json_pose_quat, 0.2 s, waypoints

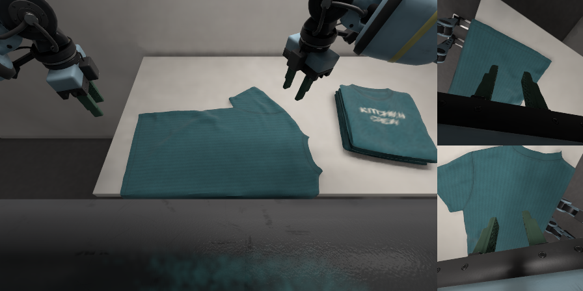R 527 -201 1050, 0 1 -100, -89 -46 -1, 40. L 469 304 1052, 1 0 -100, 96 28 1, 40. Base. Head 0 57. Camera 130 0 1389, 54 0 -84, 0 -100 0
{"right": {"position": [0.527, -0.201, 1.050], "rotation": [0.005, -0.854, 0.520, 0.002], "gripper": 0.040}, "left": {"position": [0.469, 0.304, 1.052], "rotation": [0.006, 0.599, 0.800, 0.004], "gripper": 0.040}, "base": [0.000, 0.000, 0.000], "head": [0.000, 0.998]}

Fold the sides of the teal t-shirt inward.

{"right": {"position": [0.547, -0.197, 1.058], "rotation": [0.005, -0.811, 0.585, 0.002]}, "left": {"position": [0.482, 0.304, 1.059], "rotation": [0.004, 0.637, 0.771, 0.002]}}
